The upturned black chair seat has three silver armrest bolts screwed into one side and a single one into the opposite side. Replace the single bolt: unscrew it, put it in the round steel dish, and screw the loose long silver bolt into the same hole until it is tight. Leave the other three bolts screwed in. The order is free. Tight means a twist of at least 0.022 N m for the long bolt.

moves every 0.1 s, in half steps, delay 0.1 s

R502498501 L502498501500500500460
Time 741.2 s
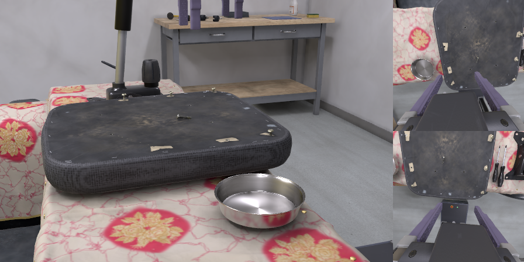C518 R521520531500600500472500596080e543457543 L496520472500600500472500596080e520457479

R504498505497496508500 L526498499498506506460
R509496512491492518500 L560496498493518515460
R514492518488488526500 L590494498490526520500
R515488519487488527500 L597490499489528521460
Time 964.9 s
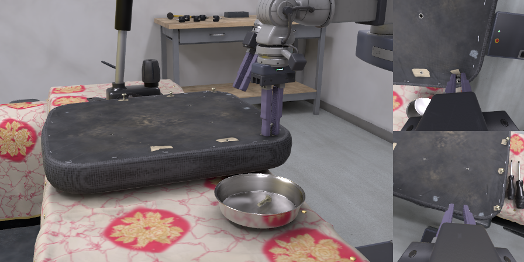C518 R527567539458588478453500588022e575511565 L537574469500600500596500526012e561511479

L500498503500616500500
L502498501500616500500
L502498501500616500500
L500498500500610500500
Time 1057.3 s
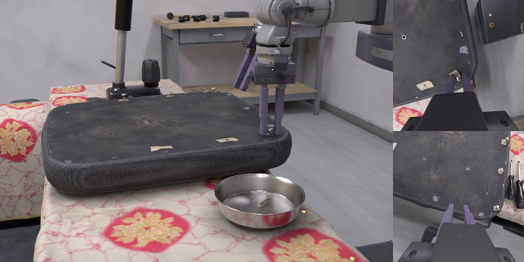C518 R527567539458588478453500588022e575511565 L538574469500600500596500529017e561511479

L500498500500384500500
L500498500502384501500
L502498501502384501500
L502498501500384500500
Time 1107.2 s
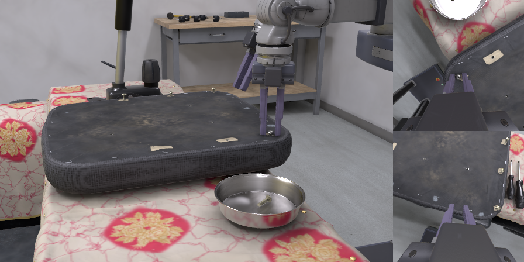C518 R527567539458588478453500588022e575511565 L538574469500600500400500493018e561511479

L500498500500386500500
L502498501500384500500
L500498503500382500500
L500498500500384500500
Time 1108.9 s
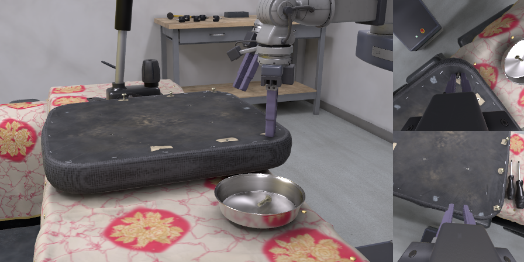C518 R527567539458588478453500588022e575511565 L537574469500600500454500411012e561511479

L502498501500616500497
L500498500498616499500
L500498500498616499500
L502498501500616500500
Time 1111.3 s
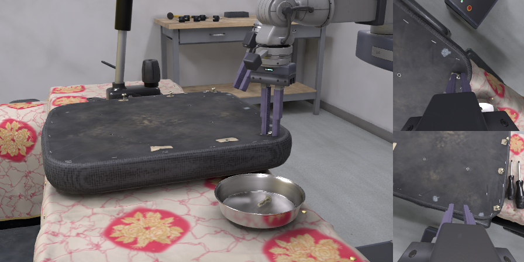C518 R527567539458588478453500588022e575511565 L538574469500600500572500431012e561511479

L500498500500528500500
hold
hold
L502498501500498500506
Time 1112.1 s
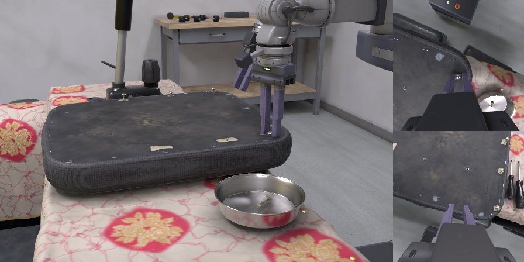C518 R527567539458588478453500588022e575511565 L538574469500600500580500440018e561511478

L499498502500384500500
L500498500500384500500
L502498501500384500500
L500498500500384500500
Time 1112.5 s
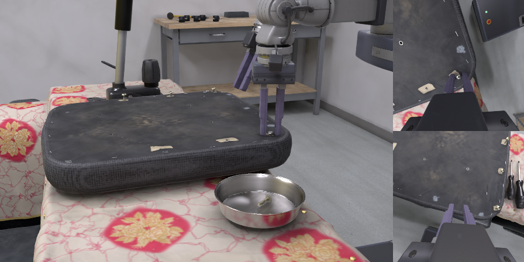C518 R527567539458588478453500588022e575511565 L538574469500600500598500519018e561511478

L500498500500386500500
L500498500500384500500
L502498501500384500500
L502498501500382500500
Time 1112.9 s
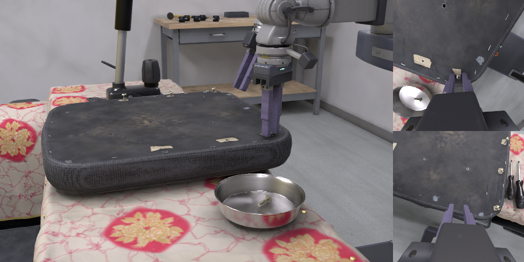C518 R527567539458588478453500588022e575511565 L537574469500600500553500585018e561511478

L500498500500384500500
L500498500500384500500
L500498500500384500500
L502498501500384500500
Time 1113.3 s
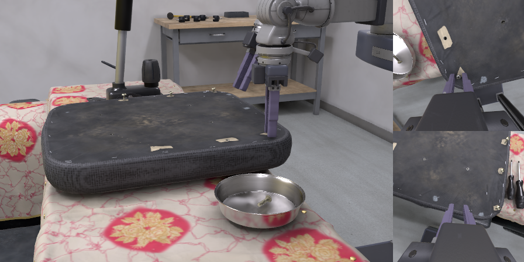C518 R527567539458588478453500588022e575511565 L537574469500600500472500596018e561511479

L502498501500384500500
L500498500500384500500
L500498500500384500500
L500498500502384501500
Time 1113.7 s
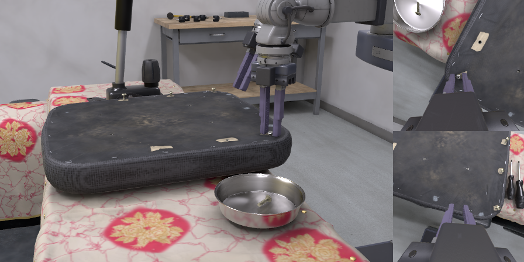C518 R527567539458588478453500588022e575511565 L537574469500600500410500544018e561511479

L502498501502384501500
L502498501500384500500
L499498502500384500500
L499498502500384500500
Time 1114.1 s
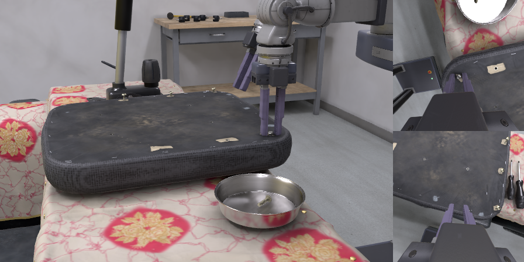C518 R527567539458588478453500588022e575511565 L538574469500600500407500463018e561511479

L500498500500384500500
L502498501500384500500
L500498500500384500500
L500498500500384500500
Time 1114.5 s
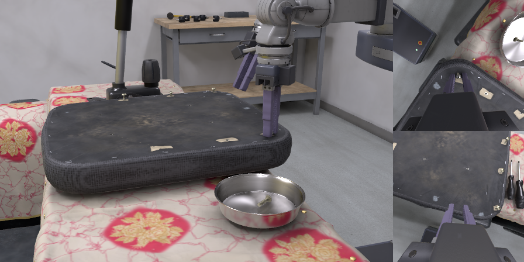C518 R527567539458588478453500588022e575511565 L537574469500600500465500406018e561511479

L500498500500392500500
L502498501499430502500
L502498501499470502500
hold
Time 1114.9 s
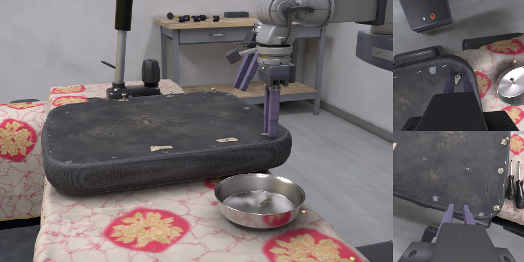C518 R527567539458588478453500588022e575511565 L538574469500600500516500401018e561511479

L500498500
L500498500500502500492
L500498500500504500500
L500498500500512500500
L500498500500550500500
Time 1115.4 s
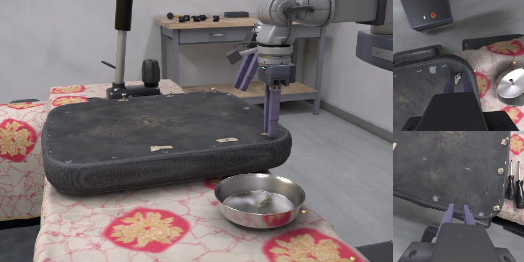C518 R527567539458588478453500588022e575511565 L537574469499600500515500401018e561511479

L502498501500590500500
L502498501500612500500
L502498501500614500497
L502498501498616499497
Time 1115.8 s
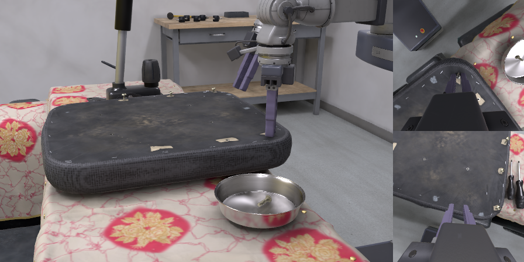C518 R527567539458588478453500588022e575511565 L537574469499600500454500411012e561511478

L502498501498618499497
L500498500500618500500
L500498500500616500500
L500498500500616500500
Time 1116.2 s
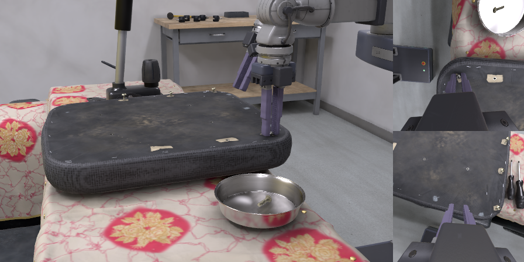C518 R527567539458588478453500588022e575511565 L537574469499600500403499475012e561511478

L500498500498616499500
L500498500498616499500
L500498500500618500500
L500498500500616500500
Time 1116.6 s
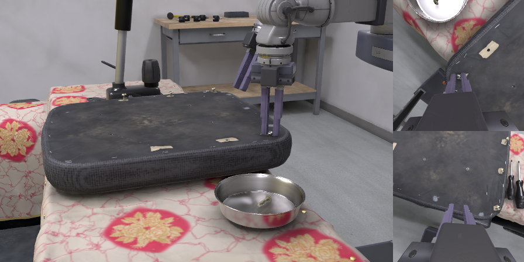C518 R527567539458588478453500588022e575511565 L538574469500600500416500555012e561511478

L500498500500616500500
L500498503500616500500
L502498501500616500500
L502498501500616500500
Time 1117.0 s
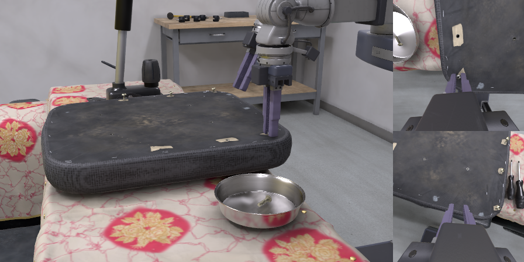C518 R527567539458588478453500588022e575511565 L537574469500600500484500599012e561511478

L502498501500616500500
L502498501499618502500
L502498501499616502500
L502498501498616499500
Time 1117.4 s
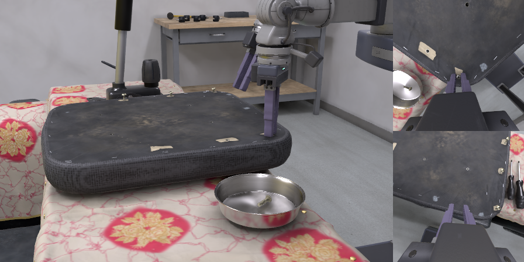C518 R527567539458588478453500588022e575511565 L537574469499600500563500578012e561511478

L502498501498616499500
L500498500500616500500
L500498500500616500500
L500498500500616500500
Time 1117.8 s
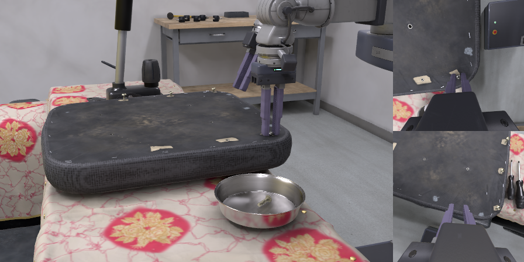C518 R527567539458588478453500588022e575511565 L538574469500600500600500506012e561511478

L500498500500618500500
L500498500500618500500
L500498500499608502500
L500498500499570502500
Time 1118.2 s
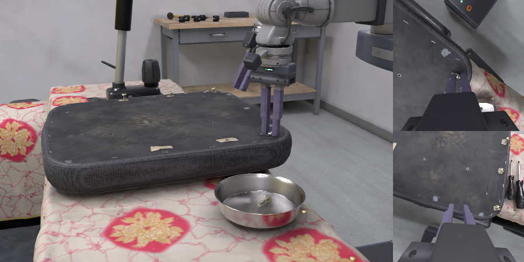C518 R527567539458588478453500588022e575511565 L538574469500600500572500430012e561511478

L500498500500528500500
hold
hold
L500498500499496502506
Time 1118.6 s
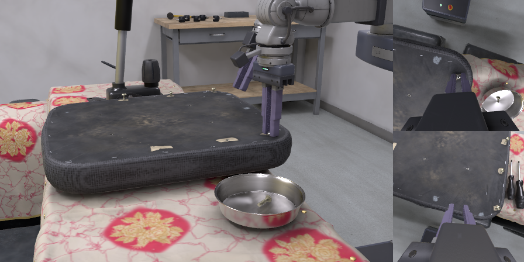C518 R527567539458588478453500588022e575511565 L538574469500600500555500416012e561511478

L500498500499488502500
L500498500500450500500
L502498501500410500500
L500498503500388500500
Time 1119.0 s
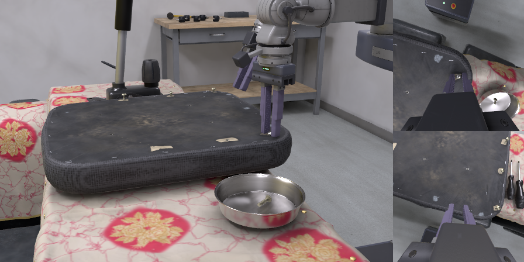C518 R527567539458588478453500588022e575511565 L537574469500600500573500432018e561511478

L500498503500384500500
L500498500500384500500
L500498500500386500500
L502498501500386500500
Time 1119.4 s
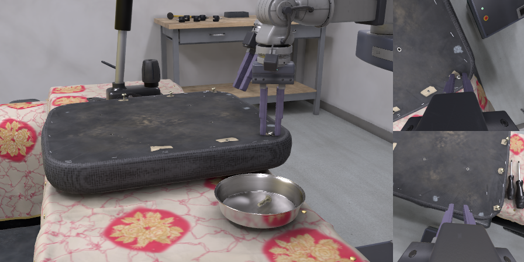C518 R527567539458588478453500588022e575511565 L537574469500600500600500508018e561511479

L502498501500384500500
L502498501500382500500
L500498500500382500500
L500498500500384500500
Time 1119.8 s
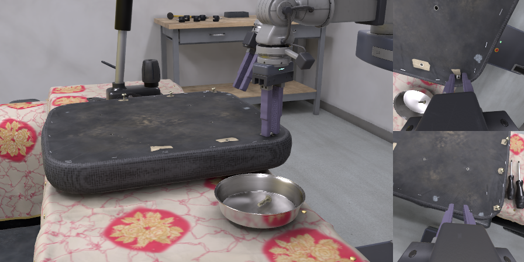C518 R527567539458588478453500588022e575511565 L538574469500600500561500580018e561511479

L500498500500386500500
L500498500500384500500
L500498500500384500500
L502498501500382500500
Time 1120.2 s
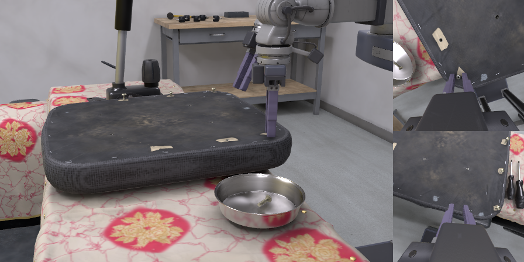C518 R527567539458588478453500588022e575511565 L537574469500600500482500598018e561511479

L502498501500384500500
L500498500499386502500
L500498500499384502500
L502498501502384501500
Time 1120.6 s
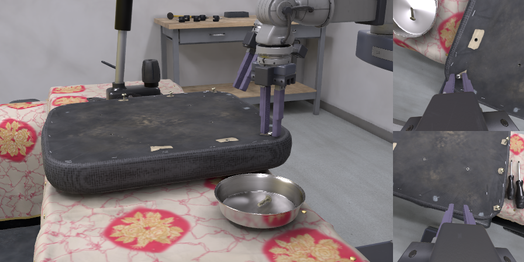C518 R527567539458588478453500588022e575511565 L537574469500600499416500554018e561511479

L502498501502382501500
L500498500500384500500
L499498502500384500500
L500498500500384500500
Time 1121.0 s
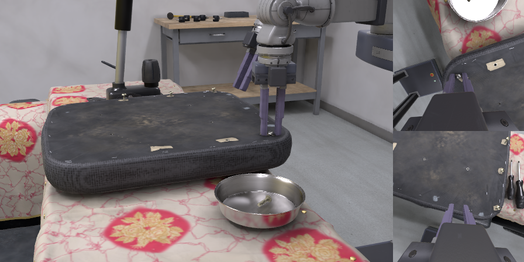C518 R527567539458588478453500588022e575511565 L538574469500600500404500473018e561511479

L500498500500384500500
L500498500500382500500
L502498501502384501500
L502498501500384500500
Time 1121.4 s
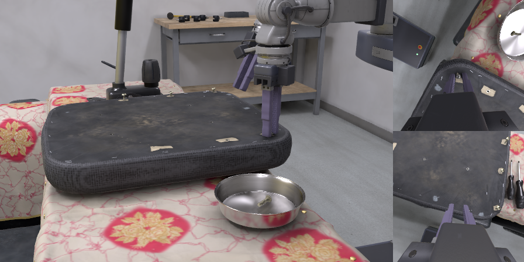C518 R527567539458588478453500588022e575511565 L537574469500600500455500410018e561511478

L500498500500390500500
L499498502499428502500
hold
L502498501500496500500
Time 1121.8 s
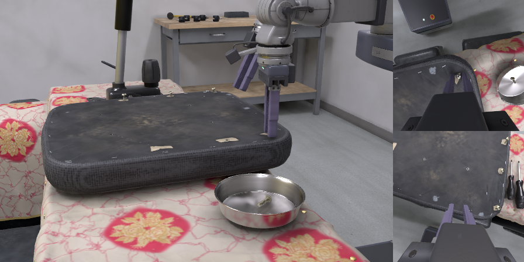C518 R527567539458588478453500588022e575511565 L537574469500600500516500401018e561511479

hold
L500498500500500500492
L500498500500504500500
L500498500500512500500
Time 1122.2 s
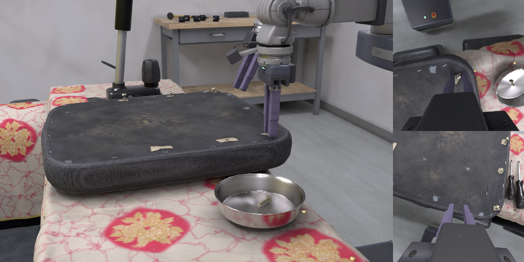C518 R527567539458588478453500588022e575511565 L537574469500600500516500401013e561511479

L502498501500550500500
L502498501500590500500
L502498501500612500497
L502498501500616500497
